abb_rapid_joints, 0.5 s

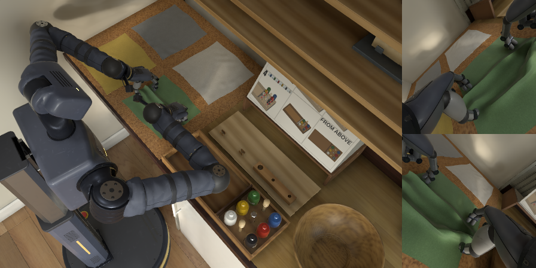R joints 73 16 -90 118 -144 90 -96, 431 55 15, 1 0 -100, 96 29 1, 52, tips 15 14 124, 23 81 125, 6 81 125, -10 40 66, -21 39 59. L joints 52 75 -69 141 37 -70 69, 411 246 15, 1 0 -100, -100 6 -1, 53, tips 15 -13 124, 23 -81 125, 6 -82 125, -10 -40 66, -21 -39 59. Torso joints 701. Base. Camera 67 -691 1332, 27 42 -87, 84 -55 0
T_ROB_R: MoveAbsJ [72.5,16.0,-89.8,118.4,-144.3,90.1,-96.2], vmax, fine, tool0;
T_ROB_R: g_MoveTo 52.1;
T_ROB_R: Set_thumb [15.3,14.1,124.5];
T_ROB_R: Set_index [23.5,81.0,125.1];
T_ROB_R: Set_middle [6.0,81.3,125.3];
T_ROB_R: Set_ring [-9.8,40.1,65.9];
T_ROB_R: Set_little [-21.5,39.4,59.5];
T_ROB_L: MoveAbsJ [51.8,74.9,-69.5,140.8,36.6,-70.3,68.6], vmax, fine, tool0;
T_ROB_L: g_MoveTo 52.9;
T_ROB_L: Set_thumb [15.1,-13.5,124.2];
T_ROB_L: Set_index [23.5,-81.1,125.2];
T_ROB_L: Set_middle [6.3,-81.7,125.1];
T_ROB_L: Set_ring [-9.8,-40.1,65.8];
T_ROB_L: Set_little [-21.5,-39.1,58.7];
Set_torso [700.7];
Set_base [0.0,0.0,0.0];

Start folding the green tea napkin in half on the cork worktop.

T_ROB_R: MoveAbsJ [72.6,16.0,-89.9,118.4,-144.5,90.0,-96.2], vmax, fine, tool0;
T_ROB_R: g_MoveTo 53.0;
T_ROB_R: Set_thumb [15.5,13.5,124.0];
T_ROB_R: Set_index [23.5,78.9,125.0];
T_ROB_R: Set_middle [6.0,79.3,124.8];
T_ROB_R: Set_ring [-9.8,40.2,65.5];
T_ROB_R: Set_little [-21.3,39.4,59.7];
T_ROB_L: MoveAbsJ [51.7,75.0,-69.5,140.9,36.3,-70.1,68.7], vmax, fine, tool0;
T_ROB_L: g_MoveTo 47.5;
T_ROB_L: Set_thumb [15.2,-18.7,123.9];
T_ROB_L: Set_index [23.5,-77.1,125.2];
T_ROB_L: Set_middle [6.3,-77.9,124.6];
T_ROB_L: Set_ring [-9.8,-40.1,64.9];
T_ROB_L: Set_little [-21.4,-39.1,59.6];
